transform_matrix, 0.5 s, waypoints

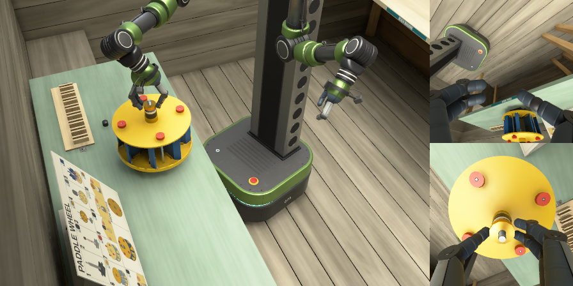R 651 118 236, 0 0 -100, 74 -68 0, 38, tips 0 -27 146, 12 29 146, -12 27 147. L 235 480 201, 18 -30 -94, 87 50 0, 45, tips 0 32 129, 12 -30 130, -12 -31 131. Base. Camera 1231 1142 1230, -45 -54 -71, -76 64 -1
right matrix: 0.677 0.736 0.000 0.651 0.736 -0.677 0.003 0.118 0.002 -0.002 -1.000 0.236; gripper: 0.038; thumb: 0.000 -0.027 0.146; index: 0.012 0.029 0.146; middle: -0.012 0.027 0.147
left matrix: -0.466 0.867 0.176 0.235 0.814 0.498 -0.298 0.480 -0.346 0.005 -0.938 0.201; gripper: 0.045; thumb: 0.000 0.032 0.129; index: 0.012 -0.030 0.130; middle: -0.012 -0.031 0.131
base: 0.000 0.000 0.000

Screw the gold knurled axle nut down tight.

right matrix: 0.986 -0.165 -0.004 0.651 -0.165 -0.986 -0.006 0.118 -0.003 0.007 -1.000 0.236; gripper: 0.018; thumb: 0.000 -0.013 0.142; index: 0.012 0.019 0.144; middle: -0.012 0.015 0.144
left matrix: -0.466 0.867 0.176 0.234 0.814 0.498 -0.298 0.479 -0.346 0.005 -0.938 0.202; gripper: 0.046; thumb: 0.000 0.033 0.130
